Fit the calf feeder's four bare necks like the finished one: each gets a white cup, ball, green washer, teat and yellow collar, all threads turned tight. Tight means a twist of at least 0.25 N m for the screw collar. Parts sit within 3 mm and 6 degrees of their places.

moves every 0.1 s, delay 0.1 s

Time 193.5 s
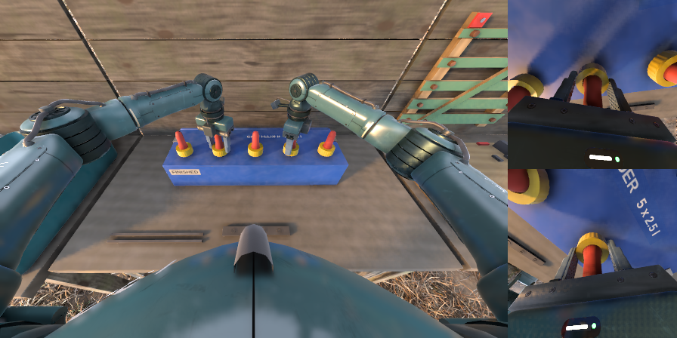C548 R536604366501600500548500588054e580555306 L471604366501600500592499461054e422545308 E500548

R500500501500489500511 L500500500500492501511
R500500501501477500500 L500500500500483501500
R500500500501462500500e503494500 L500500500500473501500e501497501
R501500500500451500500 L500500500501464501500
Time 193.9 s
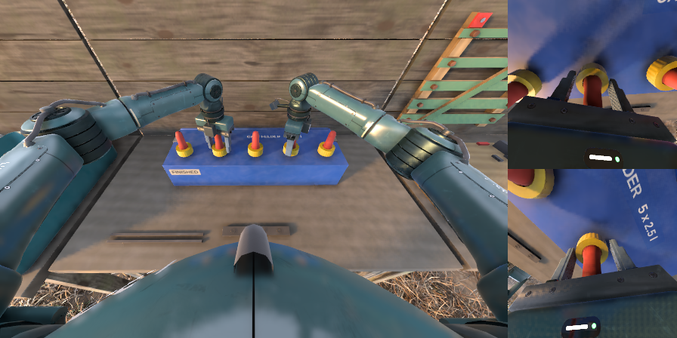C548 R536604366501600500534500594065e580555306 L471604366501600500596499472064e422545308 E500548

R501500500500446500500 L500500500501460500500
R500500500500444500500 L500501500500459500500
R500500500500444500500 L499500501500459500500
R500500500500445500500e502494501 L500500500501459500500e500499499
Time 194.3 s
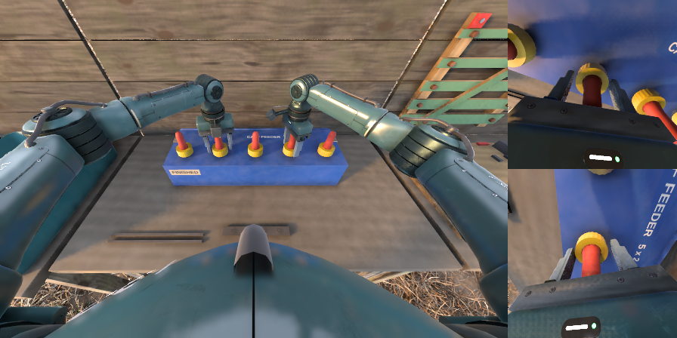C548 R536605366500600500459500591065e581553306 L471605366500600500596500528065e422546308 E500548

R500500500501445500500 L500500500501459500500
R500500500501445500500 L500500500500460499500
R500500500500445499500 L500500500500460499500
R500500500500444499500e499496501 L499500500500459500500
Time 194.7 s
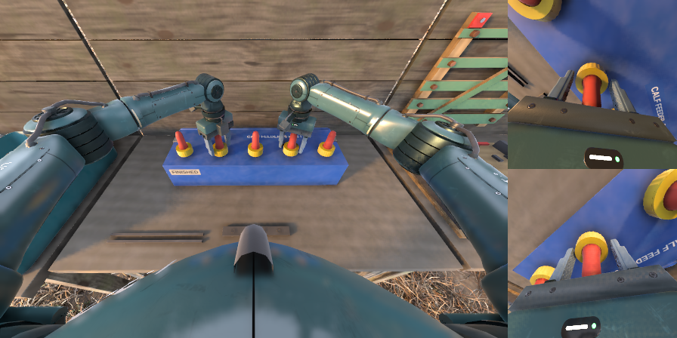C548 R536605366500600501405499531065e581551306 L471604366500600500563500578065e423546309 E500548

R500500500500444500500 L500500500500459500500
R500500500500445500500 L500500500501459500500e500500500
R500500500501445500500 L500500500501459500500
R500500500501444500500e502496500 L499500500500459500500
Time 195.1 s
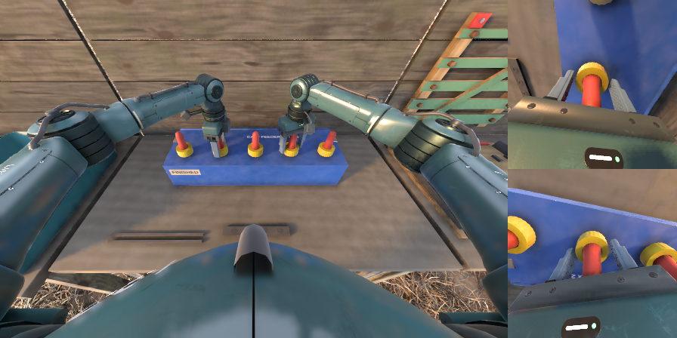C548 R536605366500600500413500451065e581550307 L471605366500600500507500600065e423547308 E500548

R501500500500444500500 L500500499500460500500
R500500500500445500500 L500500500500460500500e500498500
R499500500501445500500 L500500500500459500500
R500500500501444499500e500495501 L500500500501459500500
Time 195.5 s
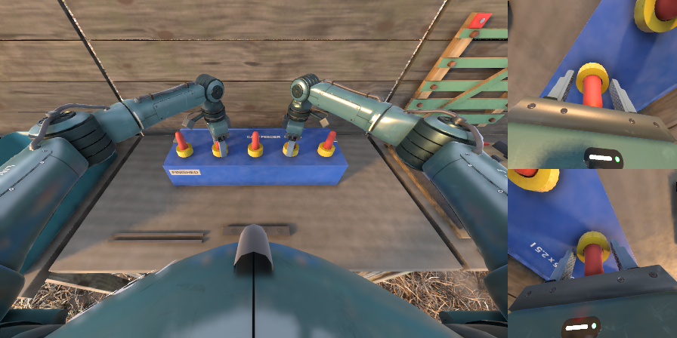C548 R536605366499600500477500403065e581549307 L471605366499600500449500586065e423547309 E500548

R500500500501445499500 L501500500501460499500
R500500500500445500500 L500500500501459499500
R500500500500445500500 L499500500500459500500
R500500500500445500500e500496500 L500500500500460500500
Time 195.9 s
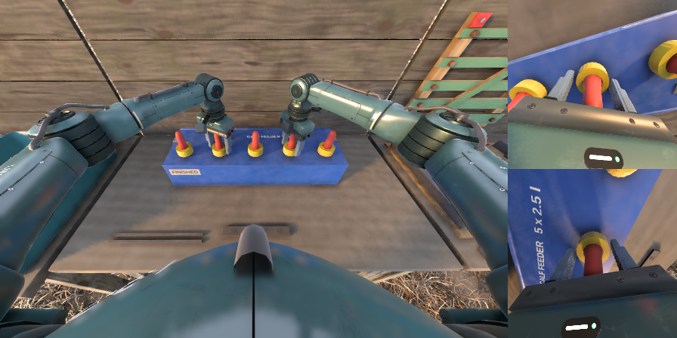C548 R536605366500600500556500417065e582548307 L471604366500600500409500541065e423547308 E500548

R500500499500444500500 L501500500500460500500
R500499500501445500500 L500500500500459500500
R500500500501445500500 L500500500501459500500e499500500
R500500500500448500500 L500500500501462500500
